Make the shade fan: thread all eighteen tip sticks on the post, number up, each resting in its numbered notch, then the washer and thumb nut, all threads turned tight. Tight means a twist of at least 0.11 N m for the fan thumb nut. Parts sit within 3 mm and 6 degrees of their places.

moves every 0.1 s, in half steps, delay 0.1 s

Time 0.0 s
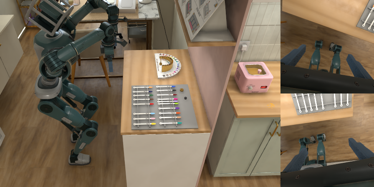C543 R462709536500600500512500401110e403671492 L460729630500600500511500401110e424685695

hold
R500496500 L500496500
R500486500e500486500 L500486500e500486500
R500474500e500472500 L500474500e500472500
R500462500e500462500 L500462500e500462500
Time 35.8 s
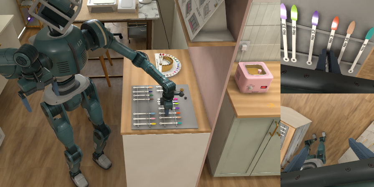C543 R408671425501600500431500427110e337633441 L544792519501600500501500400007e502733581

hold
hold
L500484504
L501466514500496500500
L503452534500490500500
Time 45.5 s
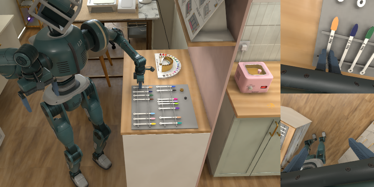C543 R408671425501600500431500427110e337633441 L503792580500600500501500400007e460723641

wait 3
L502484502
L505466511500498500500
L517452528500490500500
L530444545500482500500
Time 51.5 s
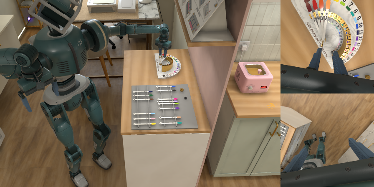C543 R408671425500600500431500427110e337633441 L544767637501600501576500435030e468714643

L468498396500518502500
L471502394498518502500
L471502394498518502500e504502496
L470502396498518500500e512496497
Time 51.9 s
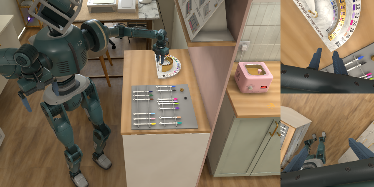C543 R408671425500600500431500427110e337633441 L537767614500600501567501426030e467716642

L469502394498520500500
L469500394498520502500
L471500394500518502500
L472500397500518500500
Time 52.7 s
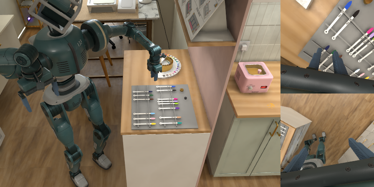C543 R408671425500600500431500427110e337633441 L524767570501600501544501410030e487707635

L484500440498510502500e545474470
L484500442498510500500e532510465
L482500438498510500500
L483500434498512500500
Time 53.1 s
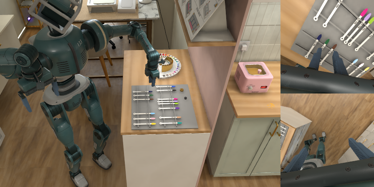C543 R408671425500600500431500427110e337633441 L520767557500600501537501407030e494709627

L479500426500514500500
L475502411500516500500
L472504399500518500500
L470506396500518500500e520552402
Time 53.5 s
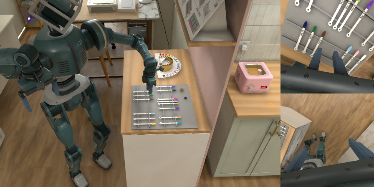C543 R408671425500600500431500427110e337633441 L515768538500600501526501403030e498725610

L468510396498518500500e524526406
L470518398498518500500e518520407
L470526400500518500500e506528406
L472536405500516500500
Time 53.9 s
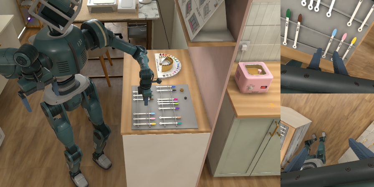C543 R408671425500600500431500427110e337633441 L509772516500600501512501401030e502731588

L473544411498514500500
L477552427498514500500
L483552448498510500500
L491546471
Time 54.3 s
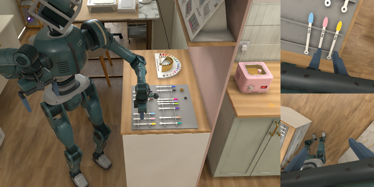C543 R408671425500600500431500427110e337633441 L504782500500600501503501400030e499736573

L497532488498502500500
hold
hold
hold
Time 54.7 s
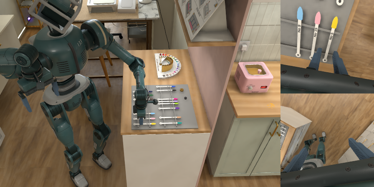C543 R408671425501600500431500427110e337633441 L503786498500600500502500400030e498738572

hold
L500508500500500500490
L502516498
L502520498
L502520498
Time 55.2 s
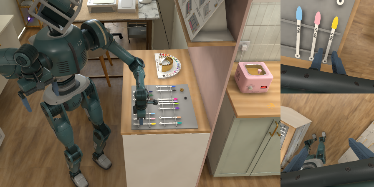C543 R408671425501600500431500427110e337633441 L504789498500600500502500400020e497738572

L500516500
L500512500
L500508500
hold
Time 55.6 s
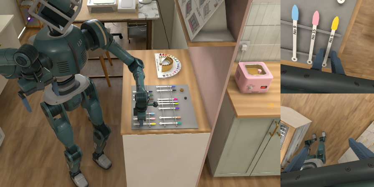C543 R408671425501600500431500427110e337633441 L504792498500600500502500400020e496739572

hold
L500500500500500500480
hold
hold
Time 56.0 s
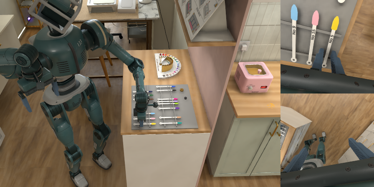C543 R408671425501600500431500427110e337633441 L504792498500600500501500400012e496739572

hold
hold
hold
L502482504
L505464513
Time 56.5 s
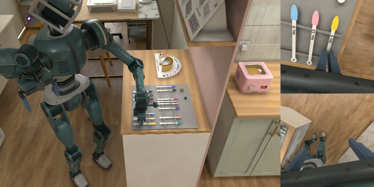C543 R408671425501600500431500427110e337633441 L504792498500600500501500400007e496739573

L511450533500496500500
L518446556500492500500
L524448579502488500500
L527456591502486500500e518466584
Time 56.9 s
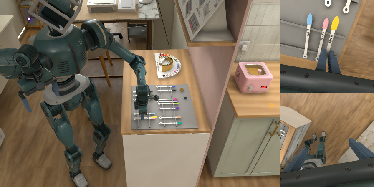C543 R408671425501600500431500427110e337633441 L507781507501600500506499400007e500735583

L528464595500486502500
L530472598500486502500
L530478600502486500500
L532484602502484500500
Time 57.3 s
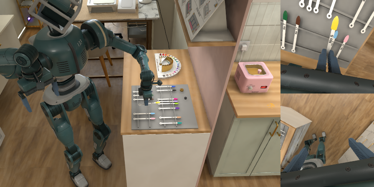C543 R408671425501600500431500427110e337633441 L513773528500600500516500401007e501725604

L532488604500484500500
L532490604500484500500
L532494602500486500500
L532498602500486500500
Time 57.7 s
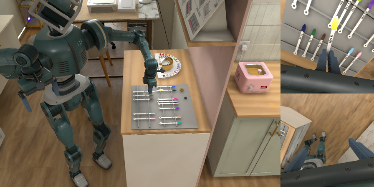C543 R408671425501600500431500427110e337633441 L520771551500600500528500404007e498705625

L532498602502484500500
L532498602502484500500e499324508
L534498602500486500500e491356493
L536498602498484498500
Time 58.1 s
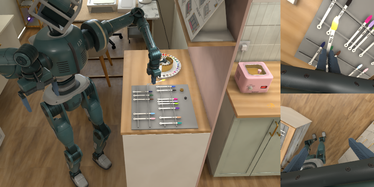C543 R408671425501600500431500427110e337633441 L526771573500600501538501408007e497671628

L534498604500484498500
L532500602500486500500
L532500602500486500500
L532500602500484500500
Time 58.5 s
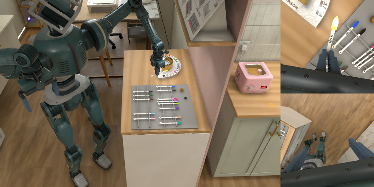C543 R408671425501600500431500427110e337633441 L533770596500600500549500413007e493660628

L532500602502484500500
L530502602502486500500
L530502602500486500500
L530502600500486500500
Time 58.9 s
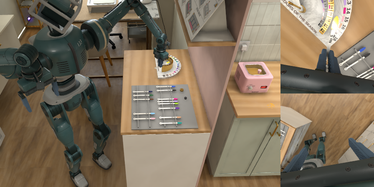C543 R408671425501600500431500427110e337633441 L540770619500600500559500419007e490661631

L532504602500486500500
L532504602502486500500
L529504593502486500500
L526506583500488498500
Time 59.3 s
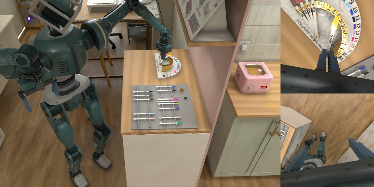C543 R408671425501600500431500427110e337633441 L547771641500600500567500426007e491668634

L518506560500492498500
L512504539502494500500
L506502521
L503502508
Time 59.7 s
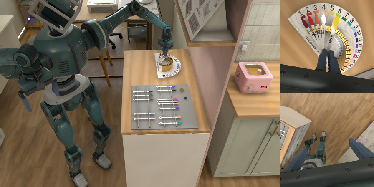C543 R408671425501600500431500427110e337633441 L550772653500600501572500431007e492673634

hold
hold
L500500500
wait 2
L496502504500498500500
L493502505
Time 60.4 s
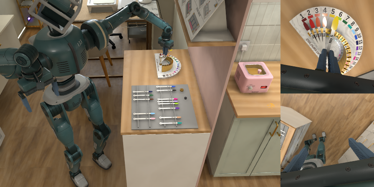C543 R408671425501600500431500427110e337633441 L550772654500600501572501431007e492674634

L496500504
hold
hold
L500502500
L500504500
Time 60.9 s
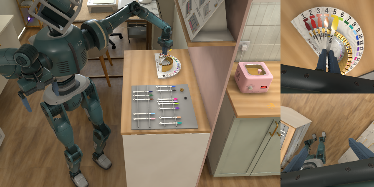C543 R408671425500600500431500427110e337633441 L549772654500600501572501431007e492673634

L500506500
L500508500
L500512500
L500516500
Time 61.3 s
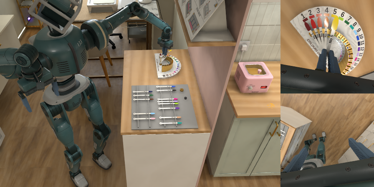C543 R408671425501600500431500427110e337633441 L549774654500600501572501431007e493675634

L500520498
L500524498
L500524500
L500526500
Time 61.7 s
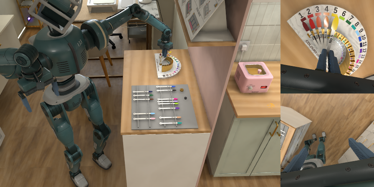C543 R408671425501600500431500427110e337633441 L549778654500600501572501431007e494678633

L500522500
L500520500
L500516500
L500512500
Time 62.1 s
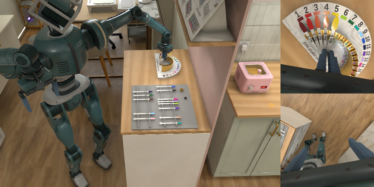C543 R408671425501600500431500427110e337633441 L549783654500600501572501431007e495682632

L500508500
L500504500500500500510
L500502500500500500507
hold
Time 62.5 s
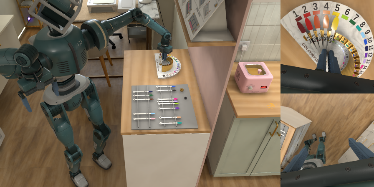C543 R408671425501600500431500427110e337633441 L549785654500600501572501431011e495683632

hold
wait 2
L500482500500500500516
L500462498
L499442486500502500500
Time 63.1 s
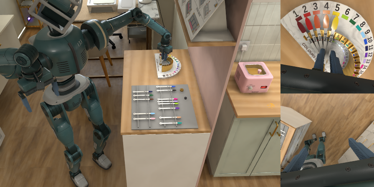C543 R409671425500600500431500427110e337633441 L549782654500600501572501431024e494680633

L499434468500508500500
L496446437500514500500
L493468413500518502500
L494488401500520500500
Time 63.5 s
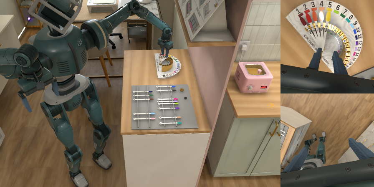C543 R408671425500600500431500427110e337633441 L549770644500600501567501426030e491668634

L494498397500520500500
L494500397500520500500
L492500397500520500500
L493500395498520500500
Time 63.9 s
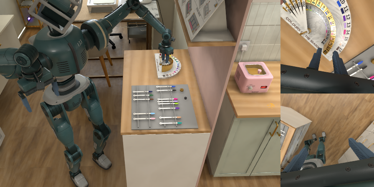C543 R408671425500600500431500427110e337633441 L548769621501600502555501416030e492666632

L493500395498522502500e517518490
L495500395500522502500
L494500397500520500500
L494500397498520500500
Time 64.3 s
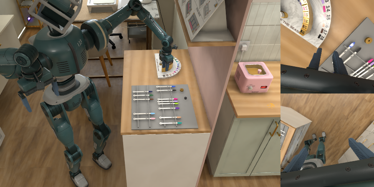C543 R408671425500600500431500427110e337633441 L546769598500600501540501408030e495673631

L492502397500522500500
L493508395500522500500
L495512395498520500500
L494516397498520500500
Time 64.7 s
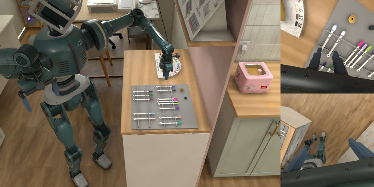C543 R408671425500600500431500427110e337633441 L545770575500600501525501403030e499694627

L494520397500520500500
L494528399500520500500
L494534403500520500500
L494542417500518498500
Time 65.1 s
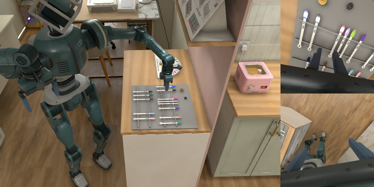C543 R408671425501600500431500427110e337633441 L544776553500600501510501401030e503715612

L495548433500514498500
L496544459500508500500
L498532482
L500518496
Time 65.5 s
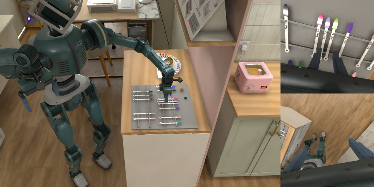C543 R408671425500600500431500427110e337633441 L543785541501600501501501400030e503722603

hold
hold
hold
hold
L500500500500502500483
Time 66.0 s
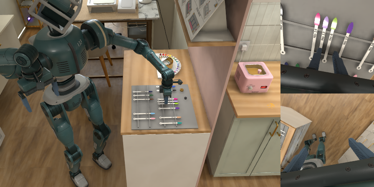C543 R408671425501600500431500427110e337633441 L543786540501600501502501400030e503723603

L500504498
L498508498
L498510498
L500510498
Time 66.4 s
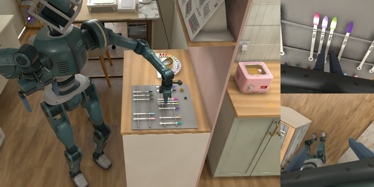C543 R408671425501600500431500427110e337633441 L543788540501600501501501400013e503723602

L500510498
L500510500
L500510500
L500510500
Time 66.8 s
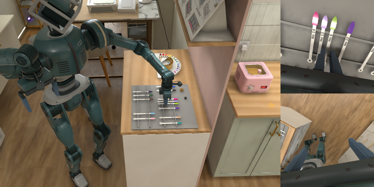C543 R408671425501600500431500427110e337633441 L543790540501600501501501400013e503724602

L498508500
L498506500
L500504500
L500504500
